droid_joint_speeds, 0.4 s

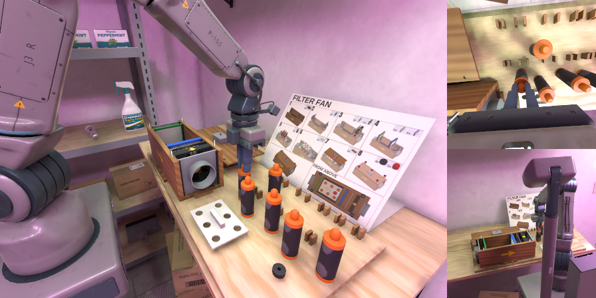R joints 31 23 28 111 -14 49 7, 511 -62 132, 0 0 -100, -4 -100 0, 15. Torso joints 591. Base. Camera 210 -458 416, 46 78 -42, 85 -53 -4

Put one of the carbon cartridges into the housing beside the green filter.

[0.07, -0.25, 0.06, -0.22, 0.19, 0.43, -0.16, 1.00, 0.000, 0.000, 0.000, 0.000]
